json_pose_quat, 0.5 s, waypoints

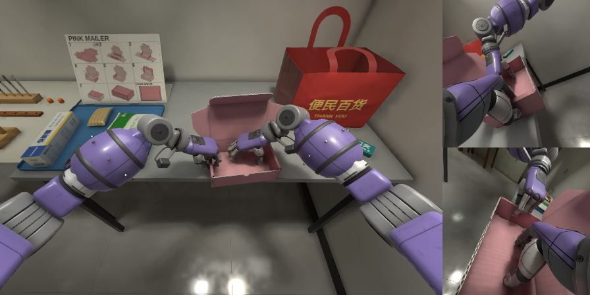R 545 -86 777, 1 1 -100, 16 99 1, 71, tips 15 4 124, 21 89 125, 4 90 125, -12 90 121. L 504 37 801, 3 -10 -99, -28 96 -11, 0, tips 13 -41 122, 19 -59 123, 6 -46 62, -10 -43 56. Base. Head 0 49. Camera 175 1 1266, 66 0 -75, 0 -100 0
{"right": {"position": [0.545, -0.086, 0.777], "rotation": [0.007, 0.079, 0.997, 0.004], "gripper": 0.071, "thumb": [0.015, 0.004, 0.124], "index": [0.021, 0.089, 0.125], "middle": [0.004, 0.090, 0.125], "ring": [-0.012, 0.090, 0.121]}, "left": {"position": [0.504, 0.037, 0.801], "rotation": [0.006, -0.140, 0.989, -0.053], "gripper": 0.000, "thumb": [0.013, -0.041, 0.122], "index": [0.019, -0.059, 0.123], "middle": [0.006, -0.046, 0.062], "ring": [-0.010, -0.043, 0.056]}, "base": [0.000, 0.000, 0.000], "head": [-0.001, 0.849]}

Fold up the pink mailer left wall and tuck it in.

{"right": {"position": [0.542, -0.088, 0.764], "rotation": [-0.001, 0.076, 0.997, 0.000], "gripper": 0.054, "thumb": [0.015, 0.013, 0.124], "middle": [0.005, 0.085, 0.126]}, "left": {"position": [0.510, 0.034, 0.792], "rotation": [-0.011, -0.140, 0.988, 0.067], "thumb": [0.020, -0.069, 0.108], "index": [0.020, -0.039, 0.113], "middle": [0.006, -0.045, 0.063]}}
